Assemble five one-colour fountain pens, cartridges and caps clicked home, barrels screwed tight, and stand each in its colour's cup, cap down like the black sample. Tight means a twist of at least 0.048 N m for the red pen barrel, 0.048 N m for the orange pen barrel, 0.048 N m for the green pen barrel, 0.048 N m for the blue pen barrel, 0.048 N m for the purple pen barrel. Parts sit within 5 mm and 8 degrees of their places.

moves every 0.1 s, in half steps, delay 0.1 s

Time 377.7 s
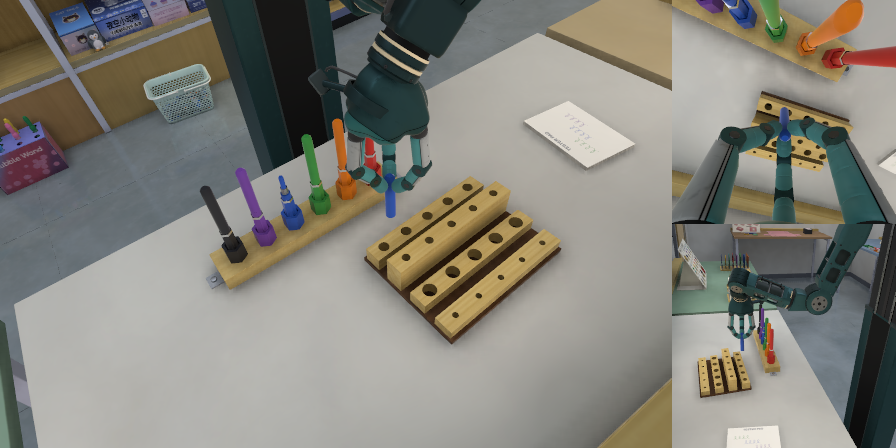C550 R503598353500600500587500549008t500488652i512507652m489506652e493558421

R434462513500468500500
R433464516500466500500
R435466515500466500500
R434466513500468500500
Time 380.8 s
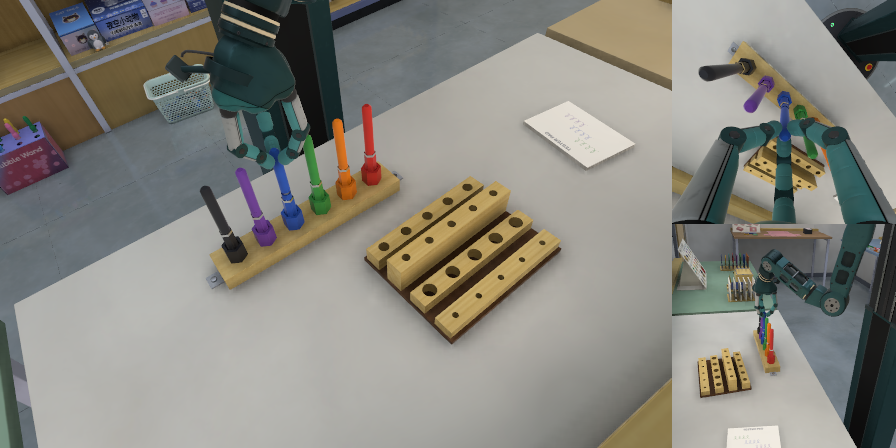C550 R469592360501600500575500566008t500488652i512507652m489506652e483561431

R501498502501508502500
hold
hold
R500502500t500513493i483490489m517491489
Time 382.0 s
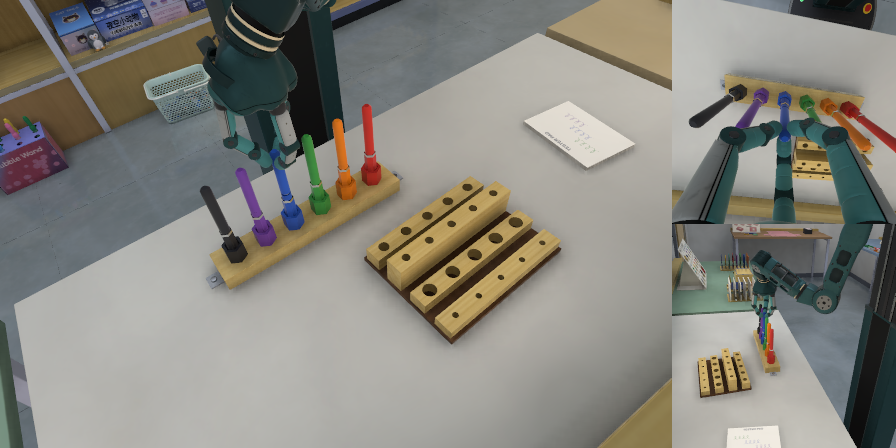C550 R469592360500600499599500511008t500488652i511507651m489506652e484559423

R499498503500520500500t500499500i501500500m499500500
R501498502t500499500
R500498500503494501500t500498499i501501499m499501499
R500500500503456501500t500498499i502501499m498501499
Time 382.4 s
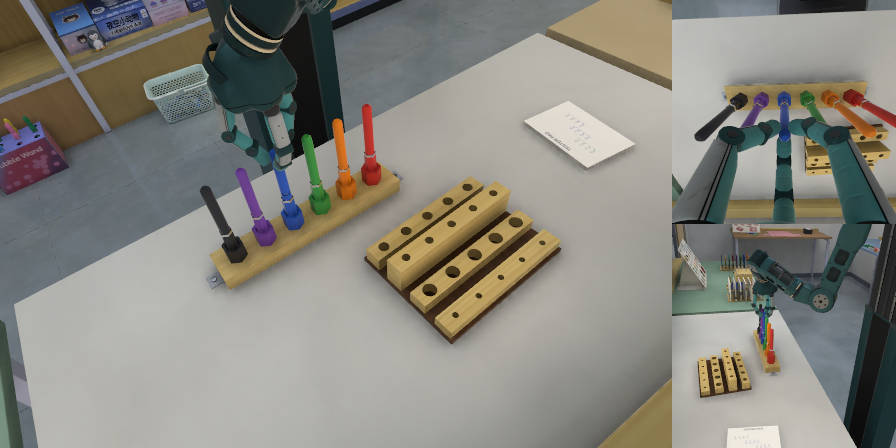C550 R469592360500600500600500504012t500486652i513508652m488507652e484559422

R500500500500416500500t500496500i503502500m497502500
R501500502499396498500t500497500
R499498503499394498500t500497500m497502500
R499500503498394501500t500498500m498501500
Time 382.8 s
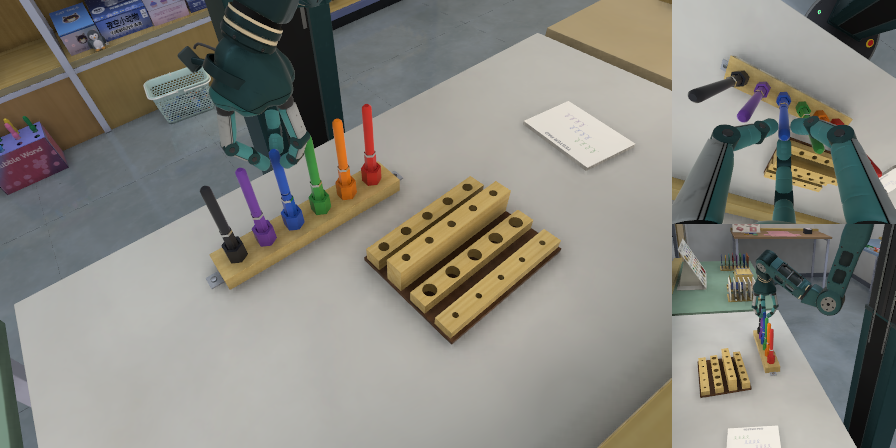C550 R469592360501600501574499567019t500482652i516509652m485509652e483561432

R500500500498400501500t500502501i499499501m502499501
R499500498497434499500t500504501i497498501m504498501
R499500498497472499500t500505500
R500500500500492500500t500502499i498499499m503498498
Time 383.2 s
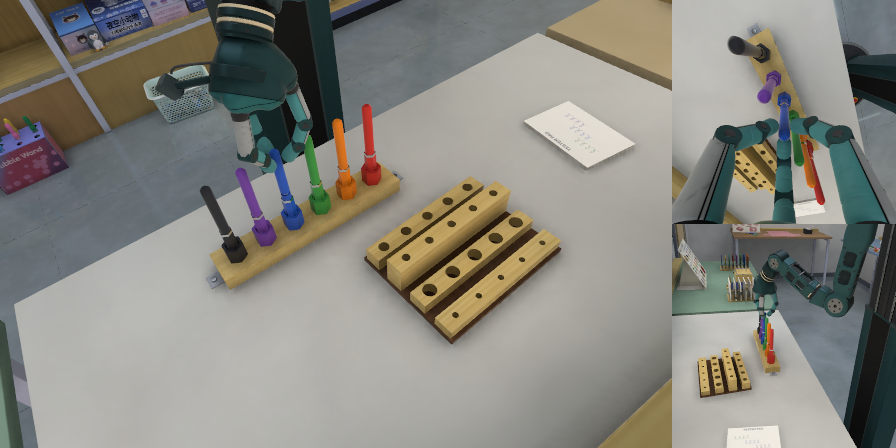C550 R469592360500600500533500594014t500485653i514508653m487508653e482562436

R500500500500506500500t500507497i492495496m509495495
R498500501500544500500t500501500i498499500m501499500
R499500503500584500500t500502499i497498499m503498499
R502500499500604500500t500506497i492495496m508495496
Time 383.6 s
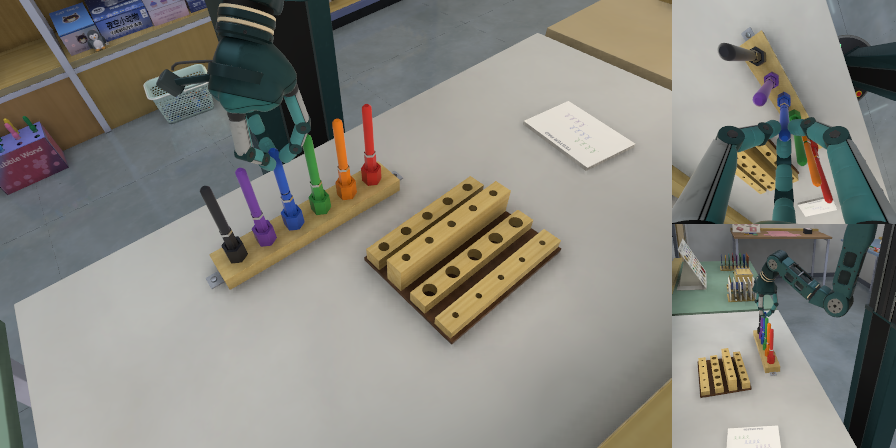C550 R469592360500600500560500580011t500486652i513507653m488507653e483562434

R501500497500608500500t500508495i489494493m512493493
R501500497500608500500t500506497i491495495m509495495
R500498500500600500500t500504498i494497497m506496497
R500498500501566502500t500501499i498499499m502499499
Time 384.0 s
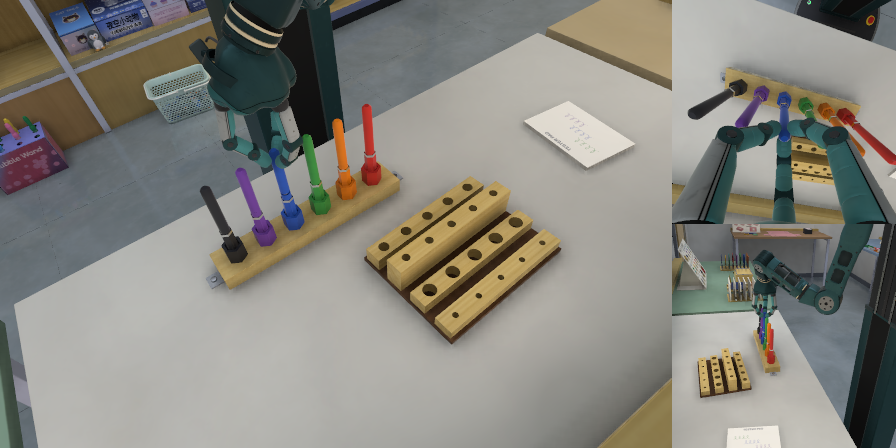C550 R469592360500600499599500515010t500487652i512507652m489506652e484560424

R500498500503528501500t500499500i501500500m499500500
R500500500502508499500t500499500i501501500m499501500
R500500500500494500500t500498500i502501500m498501500
R500500500500456500500t500498500i502501500m498501500
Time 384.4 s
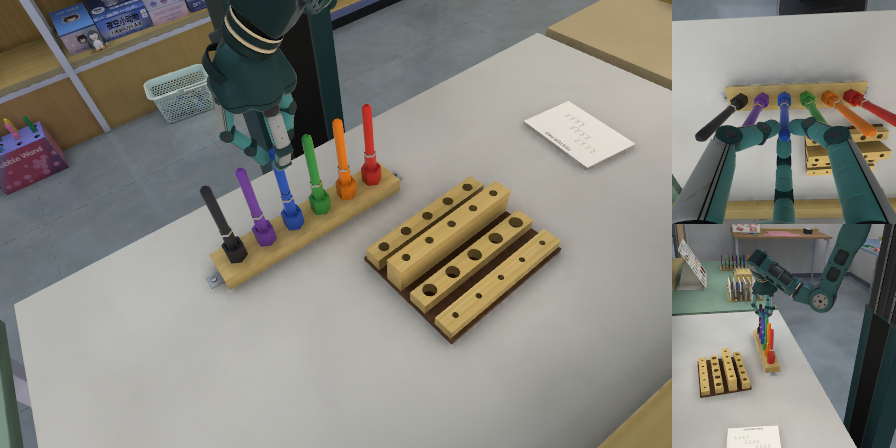C550 R469592360500600500600500504013t500485652i514508652m487507652e484559422

R500500500500416500500t500497500i503502500m497502500
R501500502500396500500t500497500i502501500m497502500
R501500502500392500500
R499500503500392500500
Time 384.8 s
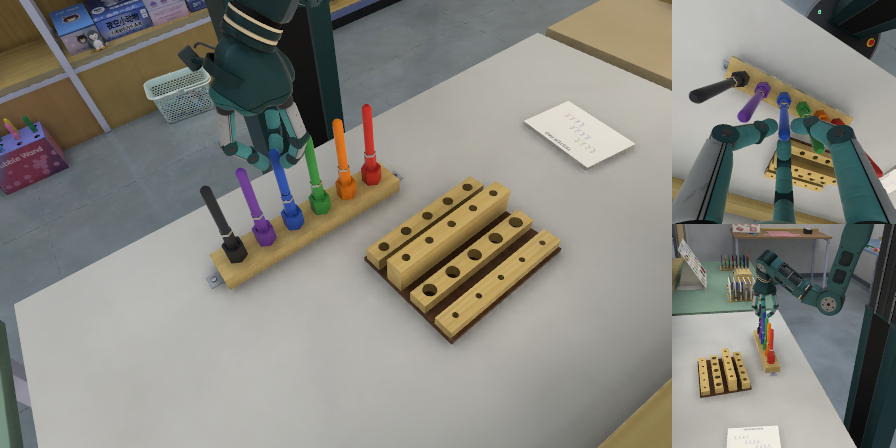C550 R469592360500600501574500567020t500482652i516509652m484509652e483561432

R498500501499400498500t500501501i498499500m502499500
R499500498497434499500t500503501i497498500m504498500
R499500498497472499500t500504500
Rt500502499i498499499m502499499
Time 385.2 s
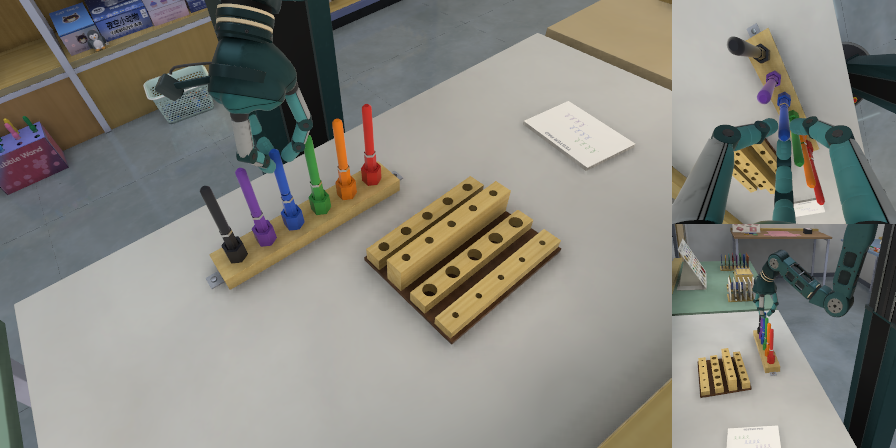C550 R469592360500600500533500594015t500484652i514508652m487508652e482562436

Rt500506497i492495496m508495496
R500500500500500500500t500501500i499499500m502499500
Rt500506498i493496497m508495496
R500500500500508500500t500511495i486492492m514492492
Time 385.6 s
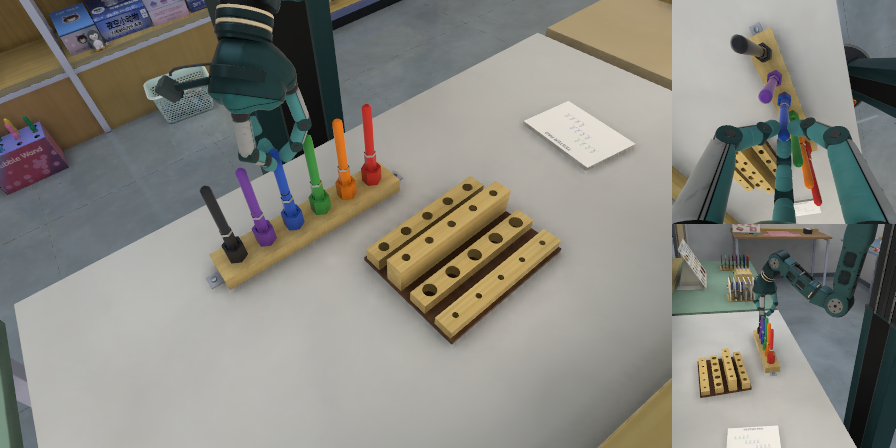C550 R469592360500600500533500594011t500486652i512507652m489507652e482562436

R501500502500544500500t500513493i483490489m517490489
R501500502500582500500i485491490m515491490
R502500499500602500500t500511494i486492491m514492491
R501498497501608502500
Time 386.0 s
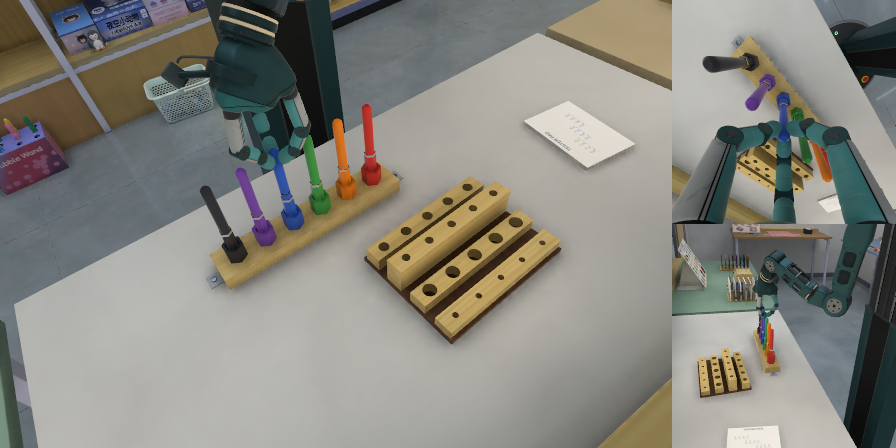C550 R469592360501600499574500567008t500487651i511506651m490506651e483561433

R499498498501608502500m515491490
R499500498500602500500t500508496i489493494m512493494
R500500500500566500500t500503499i496498498m504498498
R500498500502528499500t500499500i501500500m499500500
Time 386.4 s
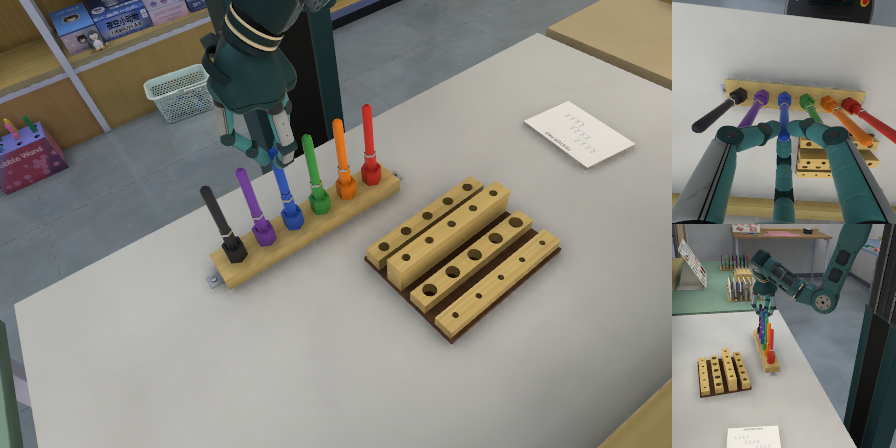C550 R469592360500600499600500506009t500487651i511507651m489506652e484559423

R501500502502508499500t500499500i501501500m499501500
R500500500500494500500t500498500i501501500m499501500
R500500500500456500500t500498500i502501500m498501500
R502500499500416500500
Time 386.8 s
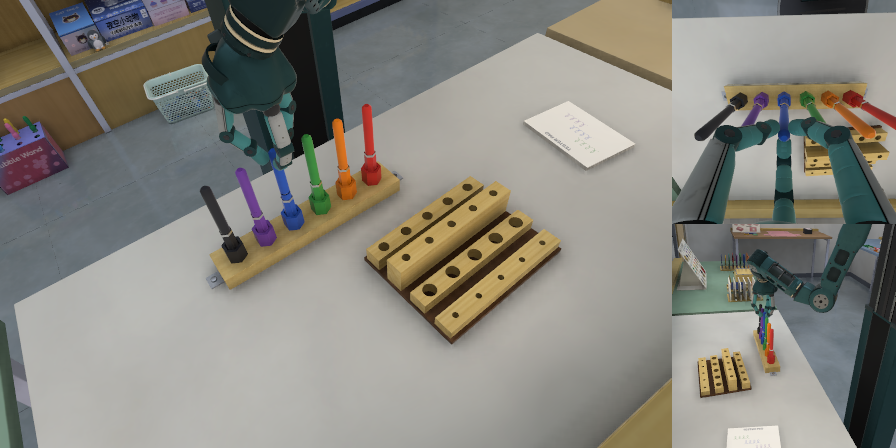C550 R469592360500600500599500515014t500484652i513508652m487507652e484560424

R501500502500396500500m498501500
R499500503500392500500t500498500i501501500m498501500
R498500501500392500500i502501500m498501500
R499500498497400499500t500501501i499500501m501499501
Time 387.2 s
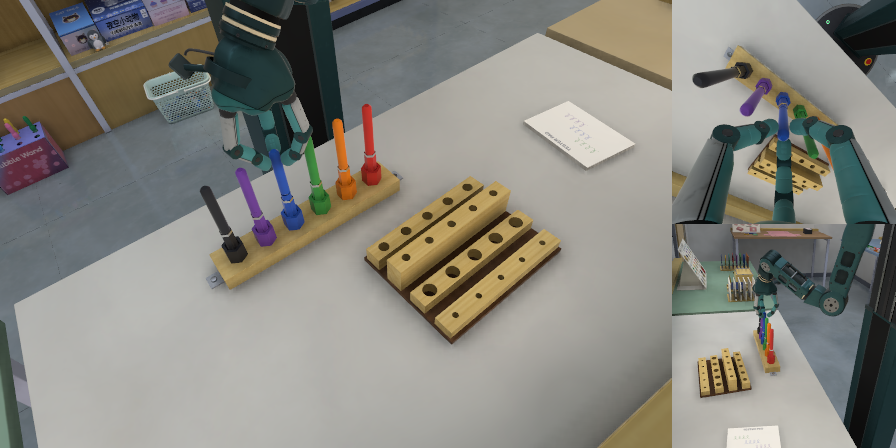C550 R469592360500600501560499580018t500482652i515509652m485509652e483562434

R499498498497434499500t500503501i497499501m503498501
R500500500498470501500t500504501
Rt500502499i497498499m503498499
R500500500500506500500t500507497i491495496m509495495
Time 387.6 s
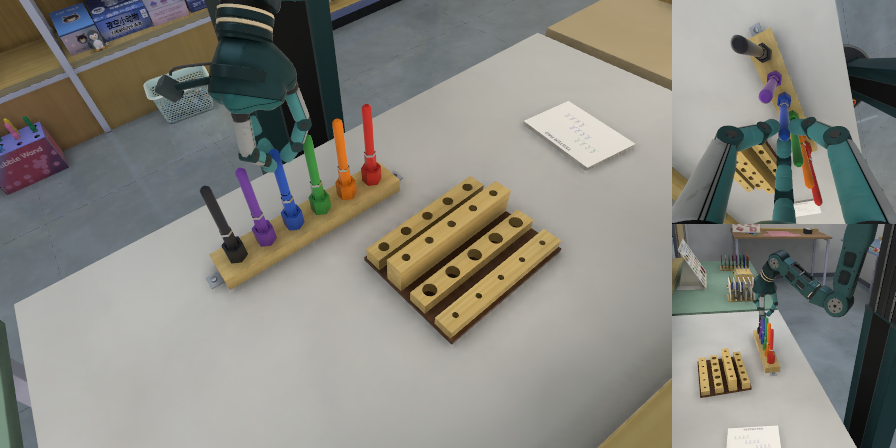C550 R469592360500600500533500595013t500486653i513508653m487507653e482562436

R500500500499544498500t500501500i499499500m501499500
R500500500500584500500m501500500
R500500500500604500500t500503498i495497497m505497497
R500500500500608500500t500506496i492495495m509495495
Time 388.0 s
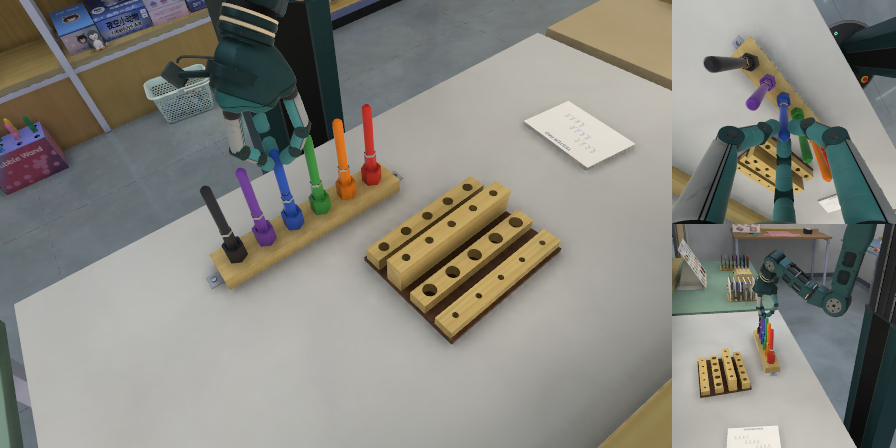C550 R469592360501600500574500567011t500486653i512507652m488507653e483561432

R502500499500608500500t500504498i494497497m506496497
R501498497501600502500t500503499i497498498m504498498
R499498498501566502500t500501500i499499500m501499500
R500498500500530500500t500499500i501500500m499500500
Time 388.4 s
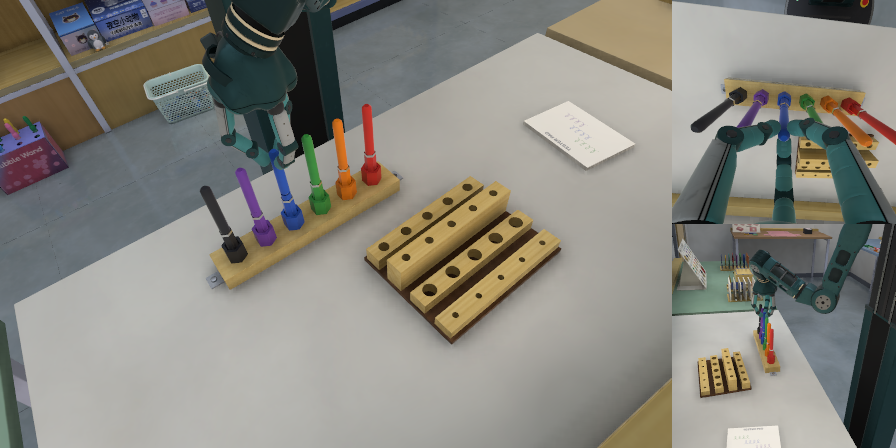C550 R469592360500600499600500506011t500486652i512507652m488507652e484559423

R501500502502508499500i501501500m499501500
R500500500502494499500t500498500i502501500m498501500
R500500500500456500500t500497500i502501500m498501500
R500500500500416500500t500497500i503502500m497502500
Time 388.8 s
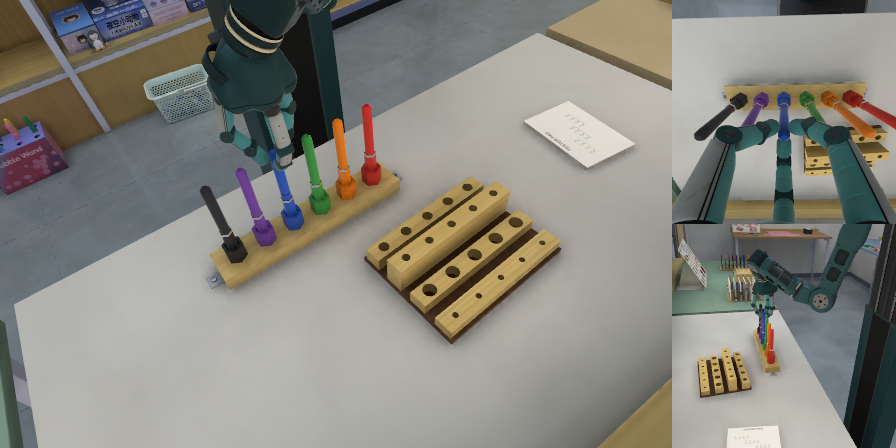C550 R469592360500600500599500515015t500484652i514508652m486508652e484560424

R501500502500396500500t500497500
R499500503500392500500m498501500
R498500501500392500500
R500500500497400499500t500503500i498499500m502499500
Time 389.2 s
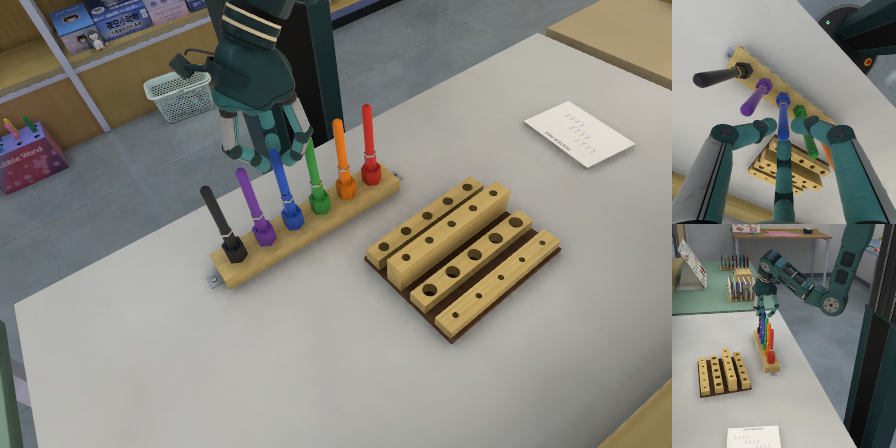C550 R469592360500600501560499580021t500481652i516509652m484509652e483561434

R499500498497434499500t500505500i496498500m504498500
R499500498497472499500
R500500500500492500500t500502499i498499499m503498499
R501500502500506500500t500506497i492495496m509495495
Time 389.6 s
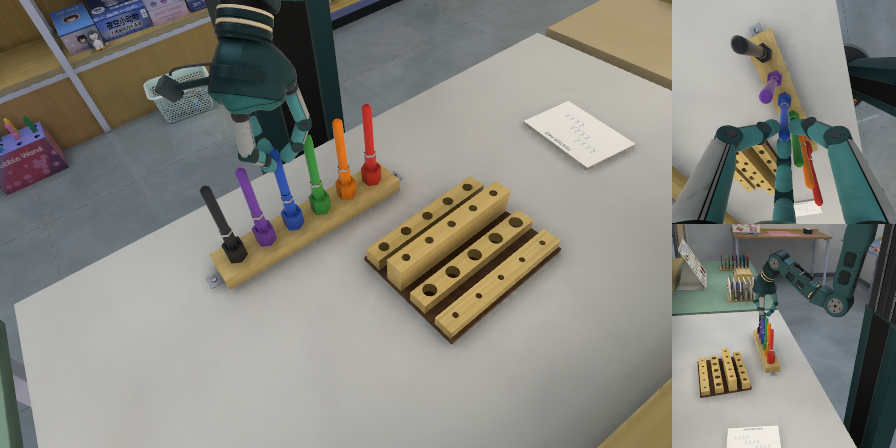C550 R469592360500600500533500595013t500486652i513508652m487507652e482562436

R501500502500544500500t500511495i486492492m514492492
R500500500500584500500t500513494i483490490m517490490
R500500500500604500500t500513494m517490490
R499500498500608500500m516491490
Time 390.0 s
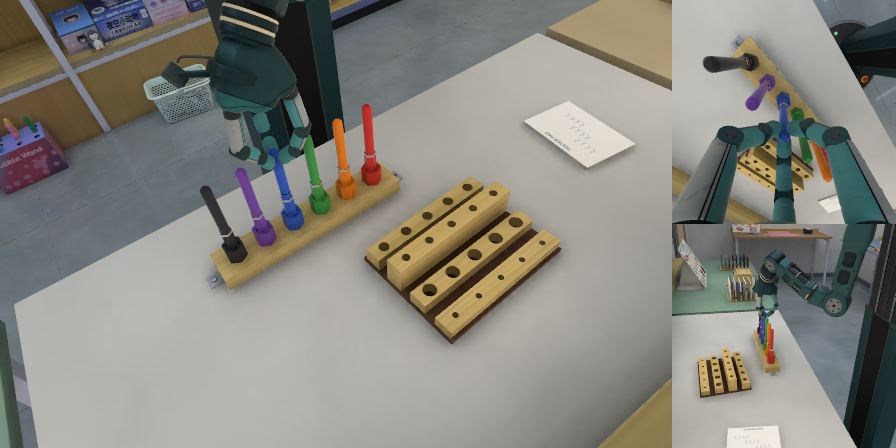C550 R469592360501600500575500567008t500488651i511506651m489506651e483561432

R501500497500608500500t500511494i485491491m515491491
R502498499501600502500t500508496i489494494m511494494
R500498500501566502500t500503499i496498498m504498498
R500500500502528499500t500499500i501500500m499500500
